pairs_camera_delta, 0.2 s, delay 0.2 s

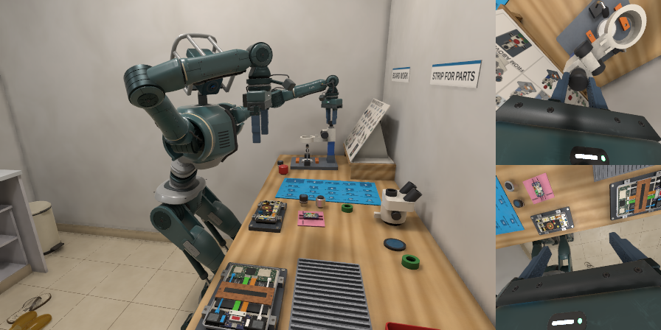R 37 -87 811, 5 96 29, -23 29 -93, 110. L 445 -231 1530, 6 95 29, -45 -23 86, 33. Base. Camera 484, -5 -96 -29

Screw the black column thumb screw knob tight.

R: position x=+0 y=+0 z=+0 | L: position x=+0 y=+1 z=+0 rotation rx=+3.3 ry=+48.9 rz=+14.7 grip=-33 | base forward=+0 left=+0 turn_left=+0.0
